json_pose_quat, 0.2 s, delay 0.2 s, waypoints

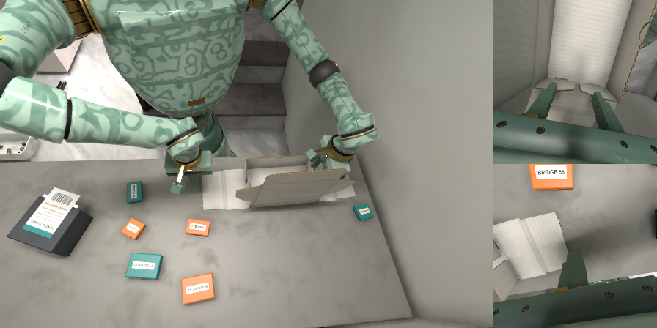R 405 -99 66, 0 1 -100, -34 -94 -1, 0. L 532 243 75, -1 -9 -100, -94 35 -2, 58. Base. Camera 710 -129 685, -41 27 -87, 42 90 8
{"right": {"position": [0.405, -0.099, 0.066], "rotation": [0.004, -0.985, 0.172, 0.000], "gripper": 0.000}, "left": {"position": [0.532, 0.243, 0.075], "rotation": [0.032, 0.570, -0.821, 0.035], "gripper": 0.058}, "base": [0.000, 0.000, 0.000]}

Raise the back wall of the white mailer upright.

{"right": {"position": [0.405, -0.102, 0.063], "rotation": [0.001, -0.985, 0.172, 0.001]}, "left": {"position": [0.532, 0.242, 0.068], "rotation": [0.036, 0.570, -0.820, 0.033]}}
